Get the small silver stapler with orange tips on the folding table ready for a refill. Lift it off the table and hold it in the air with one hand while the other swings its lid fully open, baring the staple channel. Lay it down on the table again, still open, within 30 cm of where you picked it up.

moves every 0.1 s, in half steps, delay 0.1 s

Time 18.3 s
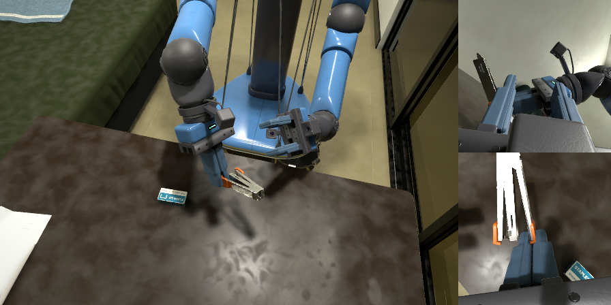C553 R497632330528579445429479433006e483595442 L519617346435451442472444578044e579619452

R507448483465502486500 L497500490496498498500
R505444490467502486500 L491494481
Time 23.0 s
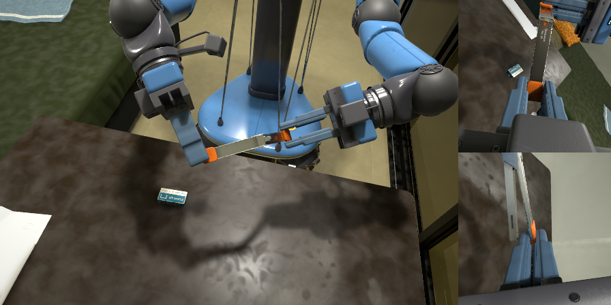C553 R490593314541551425509416447006e475585435 L523601334408536489470448580020e584597418

R507476487488482529500 L514482497510518473500
R509476489488484529500 L512482495510518473500
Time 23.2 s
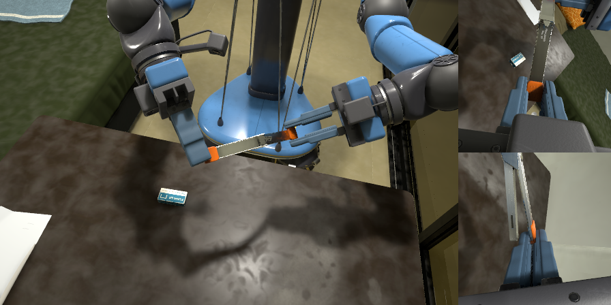C553 R491590312541552425522415452006e476582433 L525599333411546496470448580020e583591413

R509476489490484529500 L512480493510518473500
R511478491490484527500 L510480493510516475500
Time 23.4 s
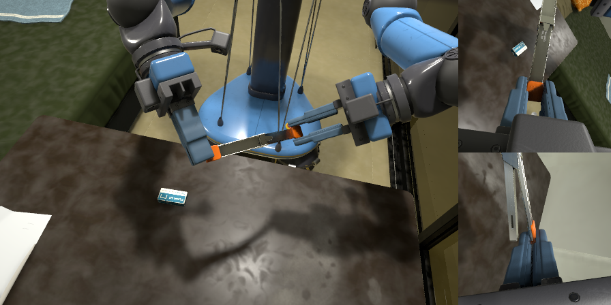C553 R492587311540554426536417458006e476579431 L526597332418557506470448580020e582583408

R510482493492486523500 L508484495508514477500
R508488495493490517500 L504488498505510484500
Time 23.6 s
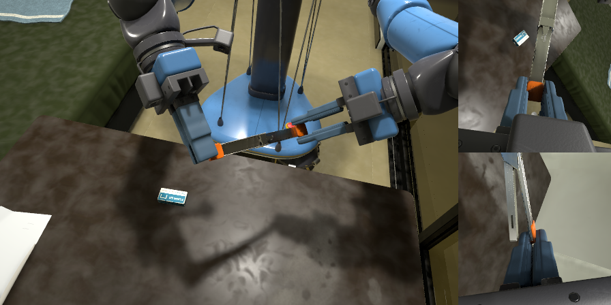C553 R493586310540555426543418462006e477577430 L527596332422562511470448580020e581575403

R506490496495494510500 L502490498503506490500
hold
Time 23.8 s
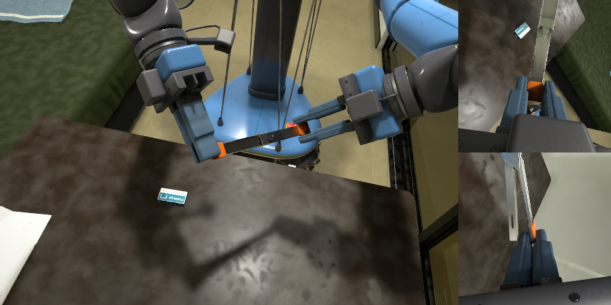C553 R494585310540555426547419465007e477576429 L527595332426565514469448580020e580571402

hold
hold
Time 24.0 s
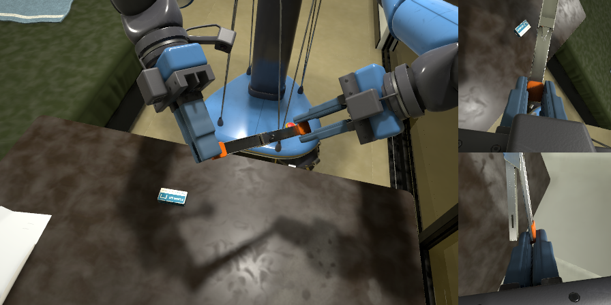C553 R494585310539555426547419465006e477576429 L528595332426566514469448580020e580571402

hold
L498498500500500500518
hold
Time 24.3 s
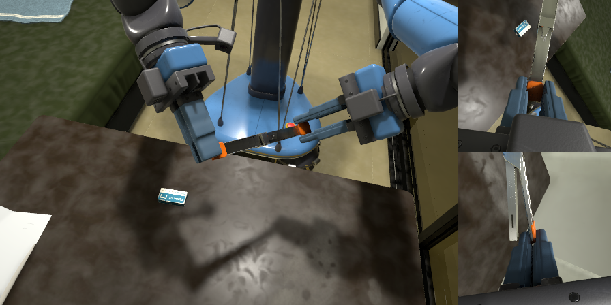C553 R494585310539555426547419465006e477576429 L527595332426566515469448580020e580571401

hold
hold
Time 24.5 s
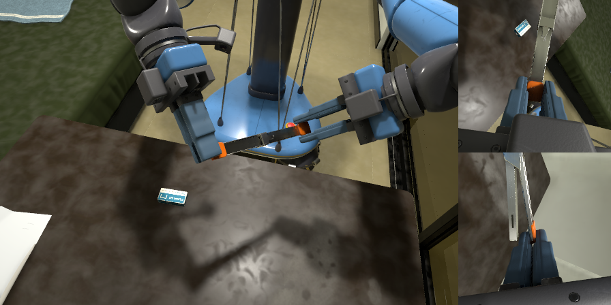C553 R494585310539555426547419465006e477576429 L527595332426566514469448580027e580571401

hold
hold
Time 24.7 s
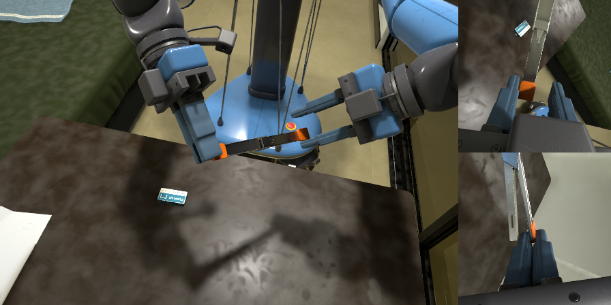C553 R494585310539555426548419465006e477576429 L527594332426566514469448580038e580571401

hold
hold
hold
